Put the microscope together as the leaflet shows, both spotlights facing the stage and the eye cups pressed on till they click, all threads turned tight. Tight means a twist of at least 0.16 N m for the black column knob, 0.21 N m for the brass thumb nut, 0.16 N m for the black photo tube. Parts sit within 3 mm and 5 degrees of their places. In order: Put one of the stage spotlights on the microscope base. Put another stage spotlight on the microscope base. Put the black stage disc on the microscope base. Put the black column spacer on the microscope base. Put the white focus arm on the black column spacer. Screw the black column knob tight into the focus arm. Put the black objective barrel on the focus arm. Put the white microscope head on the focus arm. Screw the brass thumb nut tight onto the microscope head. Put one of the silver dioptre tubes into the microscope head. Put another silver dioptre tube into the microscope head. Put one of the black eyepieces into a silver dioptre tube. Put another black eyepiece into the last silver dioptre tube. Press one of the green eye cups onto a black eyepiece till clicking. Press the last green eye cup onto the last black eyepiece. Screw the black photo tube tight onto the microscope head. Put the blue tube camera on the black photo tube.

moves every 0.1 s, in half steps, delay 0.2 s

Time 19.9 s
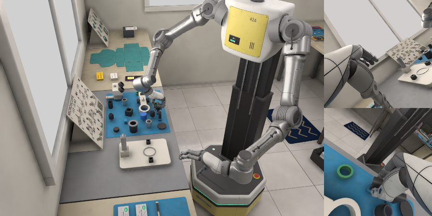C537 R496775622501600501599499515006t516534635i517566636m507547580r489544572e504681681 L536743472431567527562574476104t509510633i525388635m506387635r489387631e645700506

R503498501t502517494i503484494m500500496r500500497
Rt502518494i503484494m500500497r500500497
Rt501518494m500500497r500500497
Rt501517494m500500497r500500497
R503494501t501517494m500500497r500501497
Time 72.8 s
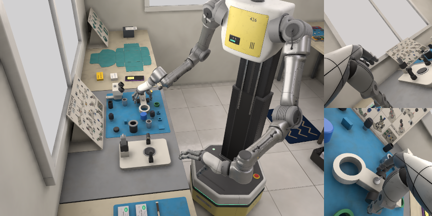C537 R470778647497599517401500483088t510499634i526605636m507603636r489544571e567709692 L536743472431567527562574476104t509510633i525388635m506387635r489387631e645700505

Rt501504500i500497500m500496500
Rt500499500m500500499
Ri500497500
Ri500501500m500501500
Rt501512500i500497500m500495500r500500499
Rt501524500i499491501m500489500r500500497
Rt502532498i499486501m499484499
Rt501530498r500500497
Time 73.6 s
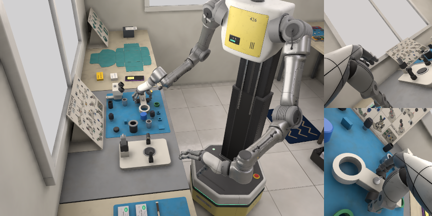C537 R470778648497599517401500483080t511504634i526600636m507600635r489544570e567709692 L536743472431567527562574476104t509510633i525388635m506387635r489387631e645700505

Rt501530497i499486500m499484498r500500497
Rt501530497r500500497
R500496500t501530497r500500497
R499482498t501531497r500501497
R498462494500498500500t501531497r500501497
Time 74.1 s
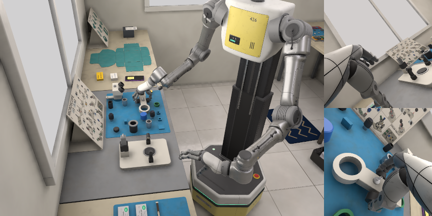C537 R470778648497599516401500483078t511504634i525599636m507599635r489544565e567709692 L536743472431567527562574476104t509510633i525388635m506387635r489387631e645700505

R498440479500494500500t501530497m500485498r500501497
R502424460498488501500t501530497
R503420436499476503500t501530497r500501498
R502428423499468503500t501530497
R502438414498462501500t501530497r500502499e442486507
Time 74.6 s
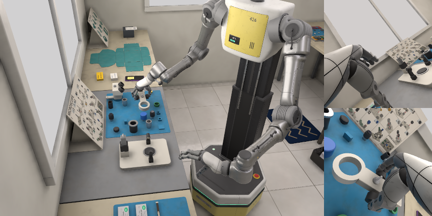C537 R469763639495599516404499473078t511505634i526599636m507599635r489545561e563707695 L536743472431567527562574476104t509510633i525388635m506387635r489387631e645700505

R502444412496460500500t500530497e434484504
R502450412496460500500t500530497e434484498
R501452410496460502500t500530497e430486489
R502456408496460502500t500530497e428484483
R503460405496460500500t500530497e425484478
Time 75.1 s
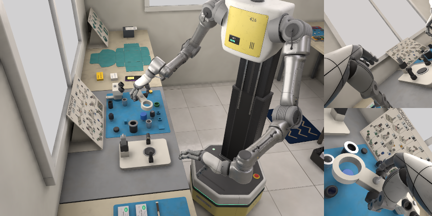C537 R469750616489599511419497442078t511505634i526599636m507599635r489547560e548703695 L536743472431567527562574476104t509510633i525388635m506387635r489387631e645700505

R503460405496460500500t500530497e424482469
R501462406496460500500t500530497e424482465
R500464404496460500500t500530497e424478459
R500466404495460498500t500530497e424476454
R500466404493460499500t500530497e423474448
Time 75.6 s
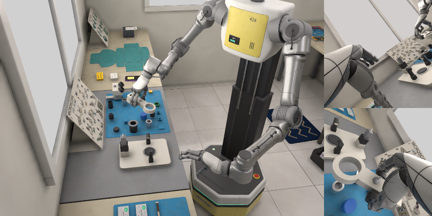C537 R468742593486599505442496419078t511505634i526599636m507599635r489547560e533700690 L536743472431567527562574476104t509510633i525388635m506387635r489387631e645700505

R500468404494462501500t500530497e426472445
R501468402496460500500t500530497e429470435
R500470402495460498500t500530497e431468430
R500472402495460498500t500530497
R501474402495462498500t500530497
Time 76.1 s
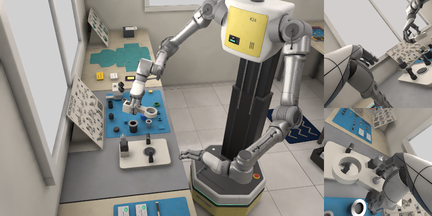C537 R467735567486599497475494403078t511505634i526599636m507599635r489547560e513693676 L536743472431567527562574476104t509510633i525388635m506387635r489387631e645700506

R501476400495462498500t500530497
R501478395495464498500t500530497
R500484398497472499500t500530497
R501492406497480499500t500530497
R503512436t500530497
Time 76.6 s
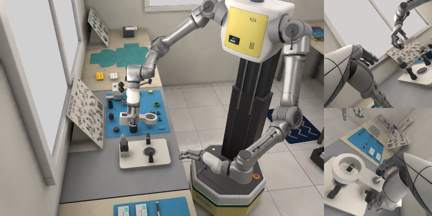C537 R467731537491599490511491401078t511505634i526599636m507599635r489547560e497683649 L536743472431567527562574476104t509510633i525388635m506387635r489387631e646700506

R502530464t500530497
R502534488498500501500t499530497
R502526499t499530497
R502512504t499530497
R503502501t499530497
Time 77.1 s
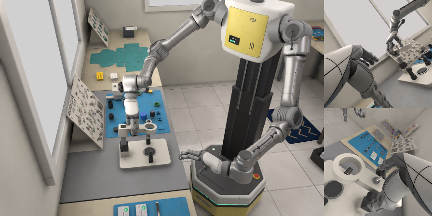C537 R466738528492599489515491402078t511504634i526599636m507599635r489547560e497683639 L536743472431567527562574476104t509510633i525388635m506387635r489387631e646700506

Rt499530497
Rt499530497
Rt499530497
Rt499530497
R502496506499500498500t499530497
R502498506501500497500t499530497
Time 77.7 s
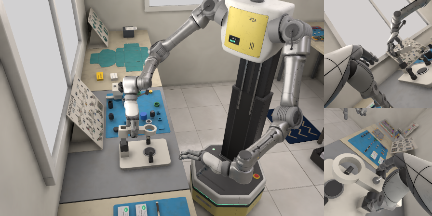C537 R466740527492599489515490402078t511504634i526599636m507599635r489547560e498684638 L536743472431567527562574476104t509510633i525388635m506387635r489387631e646700506

R502498506501500497500t499530497
R503498503t499530497i500486500
R503500503t499530497
R503500501t499530497
R500496500t499530497
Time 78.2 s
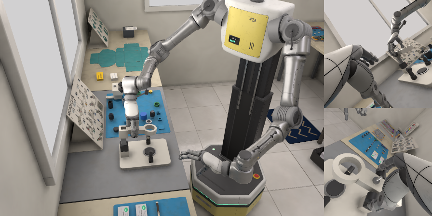C537 R467740528493599489515490402078t511504634i526599636m507599635r489547560e498684639 L536743472431567527562574476104t509510633i525388635m506387635r489387631e646700506

R499494498t499530497
Rt499530497
R503496501t499530497
R503496501t499531497i499487500
R501496497505500496500t499531497
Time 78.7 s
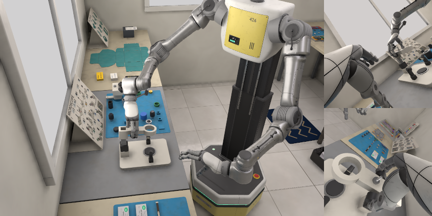C537 R466741528493599489515490402078t511504634i527598636m508599635r489547560e498684638 L536743472431567527562574476104t509510633i525388635m506387635r489387631e646700506

R498494496509500492500t499531497
R498494494513500490500t499531497
R498494494512500493500t499531497
R498492496508500494500t499531497
R502492499505500496500t499531497
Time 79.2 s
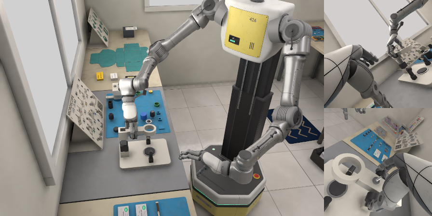C537 R466741527499600497514497401078t511504634i526599636m507599635r489547560e497682634 L536743472431567527562574476104t509510633i525388635m506387635r489387631e646700506

R503494501t499531497
R503498501t499531497
Rt499531497
Rt499531497
Rt499531497
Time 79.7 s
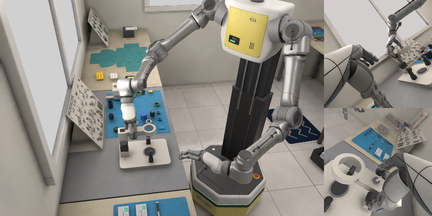C537 R465742527502600500514500401078t511504634i526599636m507599635r489547560e496680630 L536743472431567527562574476104t509510633i525388635m506387635r489387631e646700506

Rt499531497
R503496501t499531497
R503504501t499531497
R503516501t499531497
R503526501501500502500t499531497
R503528501t499531497
R503526503500500500500t499531497
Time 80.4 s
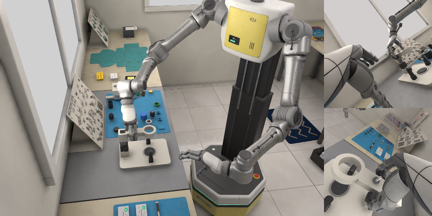C537 R466746527501600500514500401078t511504634i526599636m507599635r489547560e497681629 L536743472431567527562574476104t509510633i525388635m506387635r489387631e646700506

R503520503t499531497
R501514502t499530497
R501508502t499531497
Rt499531497
Rt499531497
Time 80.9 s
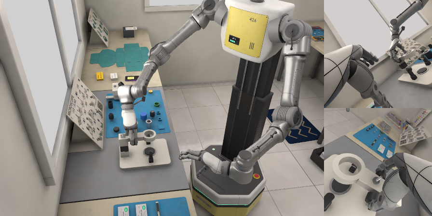C537 R466752527501600500514500401078t511504634i526599636m507599635r489547560e499683627 L536743472431567527562574476104t509510633i525388635m506387635r489387631e646700506

Rt499531497
Rt499530498i498487501
R501500502t499523499i499490501m500489499
R501498502t500508500i500497500m500496500
Rt500499500i501500500m500501500
Ri500501500
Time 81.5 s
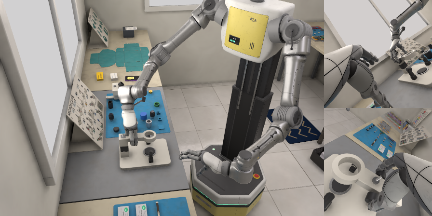C537 R466752527501600500514500401079t511504634i526599636m508599635r489547560e499683627 L536743472431567527562574476104t509510633i525388635m506387635r489387631e646700506

Ri500501500m500501500
Rt500501500m500501500
Rt500498500i500503500m500503500
Rt499493500i500506500m500506500r500499503
R503494503t499491500i499507500m499507500r500497506
R503478503t499495500i499504500m499504500r500497507
R502458504t500499500i499500500m499501500r500498507
R497436508500504500500t500502500r500499505
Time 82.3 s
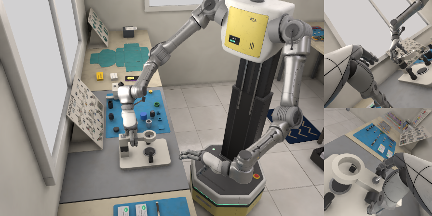C537 R466751527501600500514500401097t509494634i526608636m507607635r489545564e498682628 L536743472431567527562574476104t509510633i525388635m506387635r489387631e646700506

R492424517500508500500
R477436538500520500500r500500502
R465460556500530500500
R458488566500534500500
R458508566500536500500
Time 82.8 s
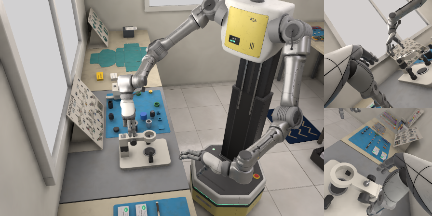C537 R462736532501600500503500400095t510496634i526606636m507607635r489543571e495680639 L536743472431567527562575476104t509510633i525388635m506387635r489387631e646700506

R460522565500536500500
R462530564500536500500
R463534561500536500500
R464536559501536502500
R465540556501536502500
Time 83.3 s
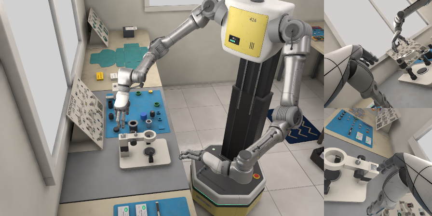C537 R451740549501600500470500405095t510496634i526606636m507607635r489543571e499685652 L536743472431567527562574476104t509510633i525388635m506387635r489387631e645700506

R466544554501536502500
R468548553501536502500
R470550552501536502500
R473554549501536502500
R474556546501536502500
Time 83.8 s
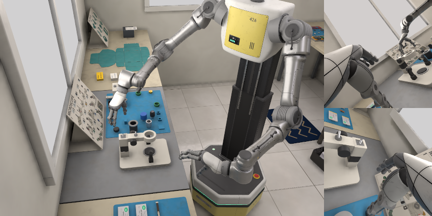C537 R442752564501600500440500420095t510495634i526606636m507607635r489543571e507693657 L536743472431567527562574476104t509510633i525388635m506387635r489387631e645700506

R476556541502532504500
R480556535502528504500
R485554526501520502500
R493552518501512502500
R498540510501506502500
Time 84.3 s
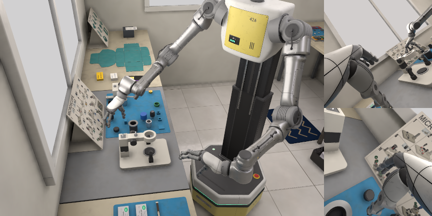C537 R435765574501600500421500439095t510495634i526606636m507607635r489543571e513699655 L536743472431567527562574476104t509510633i525388635m506387635r489387631e645700506

R500528504
R501512502
hold
R503498501
hold
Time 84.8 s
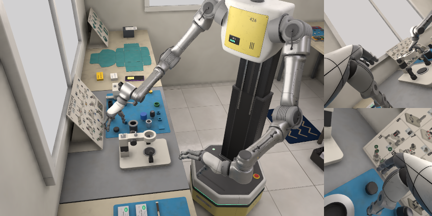C537 R434775577500600500417500443095t510495634i526607636m507607635r489543571e516701651 L536743472431567527562574476104t509510633i525388635m506387635r489387631e645700506

Rt500502500i500499500m500498500
Rt501505500i500496500m500495500
R501500502t501505500m500495500
Rt501505500i500496500m500495500
R502500499t501505500i500496500m500495500
R502500499t501505500m500495500
R503500501t501505500i500496500m500495500
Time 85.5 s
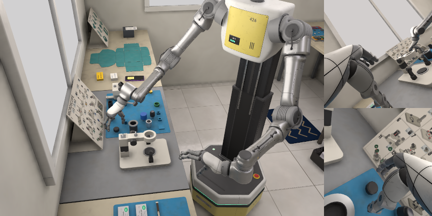C537 R433775577500600500418500443084t511502634i525602636m507601635r489543571e516701650 L536743472431567527562574476104t509510633i525388635m506387635r489387631e645700506

R503500501t501505500i500497499m500495500
R503500501t501505500i500496499m500495500
R503500501t501505500i500496500m500495500
R503500501t501505500i500494500m500495500
Rt501505500i500494500m500495500
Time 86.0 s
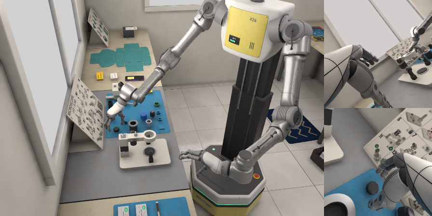C537 R434776577500600500417500444070t512509634i525596635m507594635r489543571e516701650 L536743472431567527562574476104t509510633i525388635m506387635r489387631e645700506

R502502499t501505500i500495500m500495500
R503512501i500495500m500495500
R505520502t501504500i500495500m500495500
R505520502t501504500i500495500m500495500
R503514501498502501500i500495500m500495500
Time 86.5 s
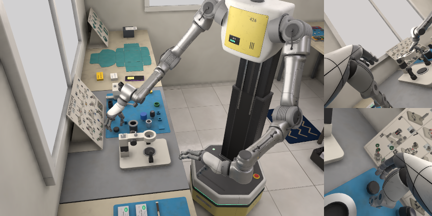C537 R434778577500600500418500443055t513516634i525588635m506586635r489543571e516701649 L536743472431567527562574476104t509510633i525388635m506387635r489387631e645700506

R501508502t500503500i500495500m500495500
Rt500503500i500496500m500495500
Rt500503500i500496500m500495500
Rt500503500i500496500m500495500
Rt500503500i500496500m500495500
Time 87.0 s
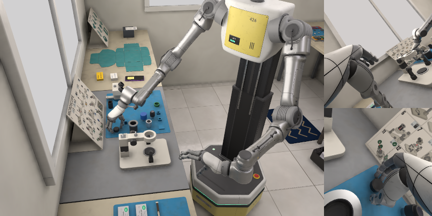C537 R434782577500600499417499444042t514521634i525580635m506578635r489543571e517702647 L536743472431567527562574476104t509510633i525388635m506387635r489387631e645700506

Rt500503500i500496500m500495500
Rt500503500i500496500m500495500
Rt501503500i500496500m500495500
Rt500499500i500496500m501500500
Ri500496500
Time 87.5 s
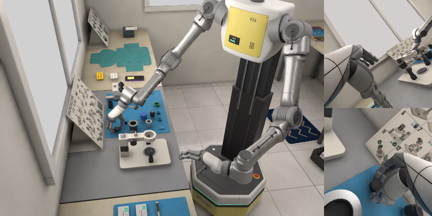C537 R434781577500600499417499444032t514524634i525574635m506571636r489543571e517702647 L536743472431567527562574476104t509510633i525388635m506387635r489387631e645700506

Ri500496500m500501499
Rt500503500i500501500m500498499
Rt501509499i500499499m499495499r500500498
Rt501514497i499496498m500493498r500500497
Rt501515497i499493498m500493498r500500497
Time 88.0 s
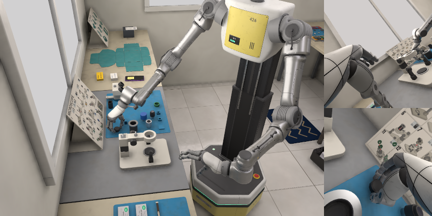C537 R434781577500600499417499444032t514523634i525571635m507571635r489543571e517702647 L536743472431567527562574476104t509510633i525388635m506387635r489387631e645700506

Rt501514497m500492497r500500497
Rt501513497r500500497
Rt501513497r500500497
Rt501513498r500500497
Rt501513498r500501497
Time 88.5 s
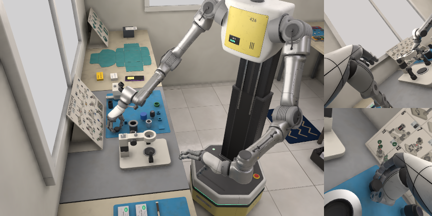C537 R434782577500600499417499444029t514525634i525570635m507570635r489544566e517702647 L536743472431567527562574476104t509510633i525388635m506387635r489387631e645700506

Rt501513498r500501497
R503494501t501514497r500501497
R502480499500498500500t501514497r500501498
R500464496501496502500t501514497
R503446488501486502500t501514497r500502499
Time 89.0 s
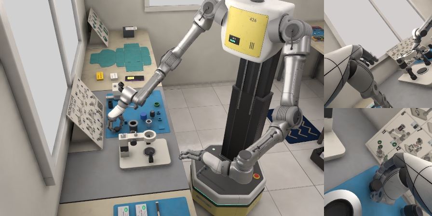C537 R434780577500600499417499444029t514525634i525570635m507570635r489545561e517702648 L536743472431567527562574476104t509510633i525388635m506387635r489387631e645700506

R509436476500476500500t501514497
R514436468499468498500t500514497
R517442462501464497500t500514497
R518446460501460497500t500514497
R519448457499460498500t500514497
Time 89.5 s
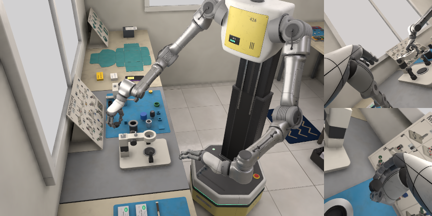C537 R436767571499600500429499429029t514525634i525570635m507570635r489547560e512698653 L536743472431567527562574476104t509510633i525388635m506387635r489387631e645700506

R518448455499460498500t500514497
R519450453499460498500t500514497
R521454452499460498500t500514497
R521454452500462500500t500514497
R520454450500462500500t500514497
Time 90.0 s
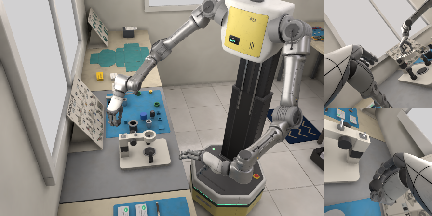C537 R440754559499600500459500409029t514525634i525570635m507570635r489547560e501688653 L536743472431567527562574476104t509510633i525388635m506387635r489387631e645700506

R521456448499460498500t500514497
R521460448499460498500t500514497
R523460447499460498500t500514497
R523462447499460498500t500514497
R522462445500462500500t500514497
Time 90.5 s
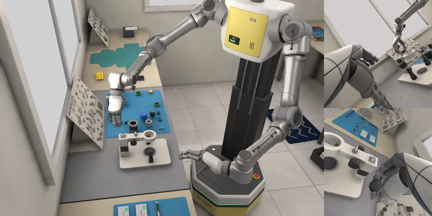C537 R445743544499600500498500400029t514525634i525570635m507570635r489547560e492676641 L536743472431567527562574476104t509510633i525388635m506387635r489387631e646700506

R523466447500464500500t500514497
R523470447502468499500t500514497
R522480449502476499500t500514497
R523492451500484500500t500514497
R517508469500492500500t500514497i499495499
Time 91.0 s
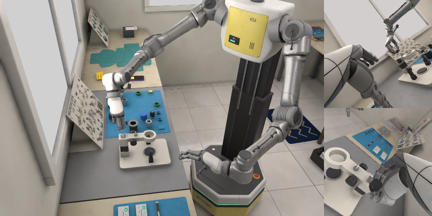C537 R450736531500600500527500404029t514525634i525570635m507570635r489547560e490670627 L536743472431567527562574476104t509510633i525388635m506387635r489387631e646700506

R508516488t500514497
R502512499t500514497
Rt500514497
Rt500514497i500494499
Rt500514497
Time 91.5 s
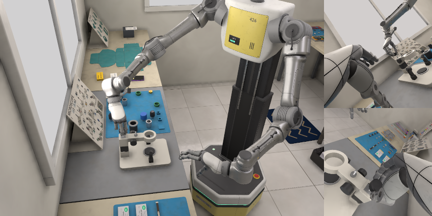C537 R452739524500600500532500405029t514525634i525571635m507570635r489547560e492669616 L536743472431567527562574476104t509510633i525388635m506387635r489387631e646700506

Rt500514497
Rt500514497
Rt500514497
R502496506t500514497
Rt500514497
Rt500514497
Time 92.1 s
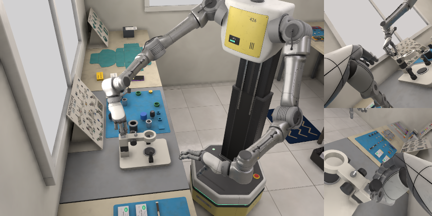C537 R452739525500600500532500405029t514525634i526570635m507570635r489547560e492669616 L536743472431567527562574476104t509510633i525388635m506387635r489387631e646700506

R503498501t500514497
Rt500514497
Rt500514497
R504500500499500498500t500514497
R504502498500500496500t500514497
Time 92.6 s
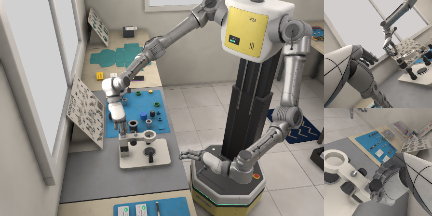C537 R452739525500600500532500405029t514525634i526570635m507570635r489547560e492669616 L536743472431567527562574476104t509510633i525388635m506387635r489387631e646700506

R504502498500500496500t500514497
R504502500501500497500t500514497
R505502502t500514497
R503502503t500514497
R503504503t500514497
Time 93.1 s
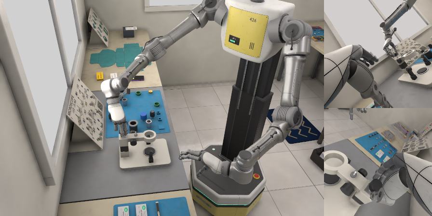C537 R452740524503600501532500405029t514525634i526570635m507570635r489547560e493668614 L536743472431567527562574476104t509510633i525388635m506387635r489387631e646700506

R503504503t500514497
R503502501t500514497
R501502502t500514497
R503504503t500514497
R503504503t500514497
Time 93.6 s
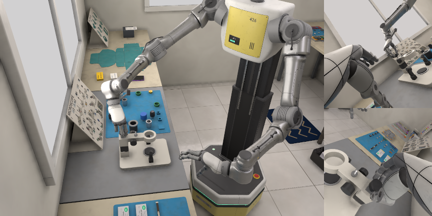C537 R452742524503600501532500405029t514525634i526570635m507570635r489547560e494669612 L536743472431567527562574476104t509510633i525388635m506387635r489387631e646700506

R503504503t500514497
R503504503t500514497
R503504503t500514497
R503500501500508500500t500514497
R501498502500524500500t500514497
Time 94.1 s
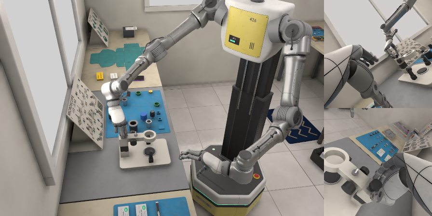C537 R453744524503600501532500405029t514525634i526570635m507570635r489547560e494669611 L536743472431567527562574476104t509510633i525388635m506387635r489387631e646700506

R501500502500534500500t500515497e496516536
R502500504498536501500t500515497
R502500504498538501500t500515497
R501500502500538500500t500515497
R503500501500538500500t500515497
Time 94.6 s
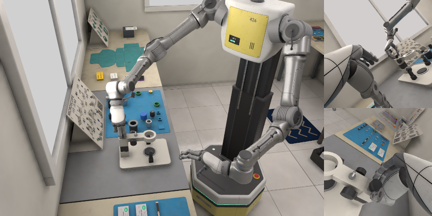C537 R452744524503600500508500400029t514525634i526570635m507570635r489547560e493672619 L536743472431567527562574476104t509510633i525388635m506387635r489387631e646700506

R503500501498538501500t500515496m500494498
R503498503498538501500t500515496
R503500503498538501500t500515496
R503500501500530500500t500514497m499493498
R503498501t500514497
